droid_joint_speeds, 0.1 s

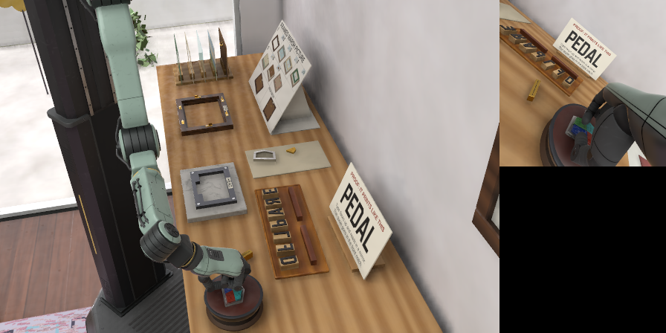R joints 34 19 72 42 -89 -88, 580 -153 912, 5 7 -100, 58 81 9, 8, tips 22 36 129, 24 73 130, 8 54 76, -14 52 67. Torso joints 825. Base. Camera 1246 -785 1979, -54 59 -60, 76 65 -4

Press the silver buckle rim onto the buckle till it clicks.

[-0.15, -0.25, 0.64, 0.02, -0.20, 0.21, 0.93, 0.000, 0.000, 0.000, 0.001, 0.015, 0.003, 0.000, -0.010, 0.041, 0.000, -0.005, 0.026, 0.000, 0.000, 0.000, 0.00]
